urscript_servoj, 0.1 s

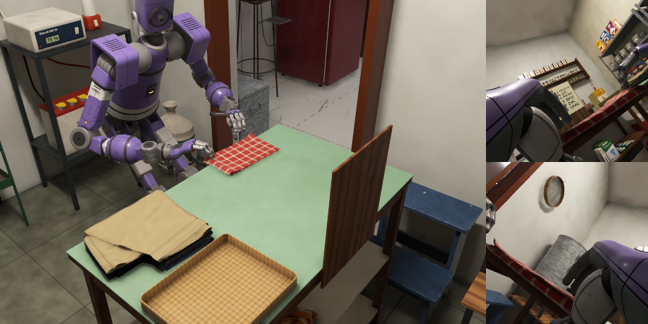R joints 15 30 -14 118 115 -11 -91, 466 -93 799, 67 47 -57, 46 33 82, 48, tips 15 15 124, 21 78 125, 4 78 125, -12 79 121. L joints 5 35 -9 123 -40 11 65, 425 122 801, 68 -46 -57, -47 33 -82, 48, tips 15 -15 125, 21 -79 125, 4 -79 125, -13 -79 121. Torso joints 349. Base. Camera 1597 -1146 1766, -56 63 -54, 75 66 -2
servoj([0.2626, 0.5183, -0.2419, 2.0542, 2.0026, -0.1865, -1.5957]) # right
rq_move(128) # right
set_thumb([0.015, 0.015, 0.124]) # right
set_index([0.021, 0.078, 0.125]) # right
set_middle([0.004, 0.078, 0.125]) # right
set_ring([-0.012, 0.079, 0.121]) # right
servoj([0.0819, 0.6028, -0.1523, 2.1451, -0.7001, 0.1941, 1.1380]) # left
rq_move(126) # left
set_thumb([0.015, -0.015, 0.125]) # left
set_index([0.021, -0.079, 0.125]) # left
set_middle([0.004, -0.079, 0.125]) # left
set_ring([-0.013, -0.079, 0.121]) # left
set_torso([0.349])
set_base([0.000, 0.000, 0.0000])

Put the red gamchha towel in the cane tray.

servoj([0.3065, 0.5321, -0.2706, 2.0327, 1.9963, -0.1659, -1.5730]) # right
rq_move(127) # right
servoj([0.1105, 0.6120, -0.1647, 2.1321, -0.6976, 0.1849, 1.1474]) # left
rq_move(127) # left
